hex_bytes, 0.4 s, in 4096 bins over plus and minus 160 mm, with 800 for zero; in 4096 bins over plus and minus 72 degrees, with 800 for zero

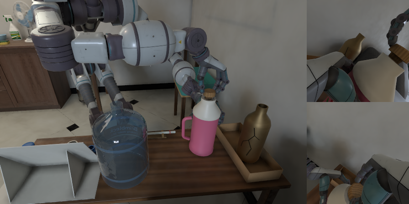R 241 348 716, -1 100 1, 98 0 21, 43, tips 21 25 153, 30 88 154, 5 89 154. L 249 510 727, -30 33 -89, -95 0 32, 110, tips 22 11 153, 30 -120 155, 6 -120 155. Camera 696, -1 50 87, 100 2 0

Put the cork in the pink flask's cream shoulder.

7F77F882E800800800C5681E90B7927F874E7C98087A47E3800800801800800800328800800800800800800800800800
